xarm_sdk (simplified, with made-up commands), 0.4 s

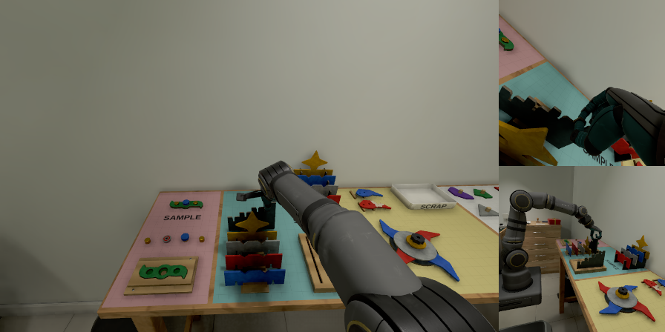R 537 83 99, 10 0 -100, 99 -11 10, 0, tips 15 32 90, 16 45 91, 5 37 57. Base. Camera 30 155 529, 87 -4 -50, -4 -100 0
arm.set_servo_cartesian([536.9, 83.4, 98.5, 174.5, -0.5, 83.9])
arm.set_gripper_position(0)
arm.move_thumb(14.8, 32.5, 89.8)
arm.move_index(16.0, 45.1, 91.5)
arm.move_middle(5.3, 36.7, 56.9)
base.move(0.0, 0.0, 0.0)

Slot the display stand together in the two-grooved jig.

arm.set_servo_cartesian([537.0, 82.7, 170.0, 175.1, -1.8, 97.4])
arm.move_thumb(16.7, 46.8, 80.8)
arm.move_index(19.0, 30.0, 81.4)
arm.move_middle(5.3, 36.8, 53.3)
base.move(-0.1, 0.0, 0.0)
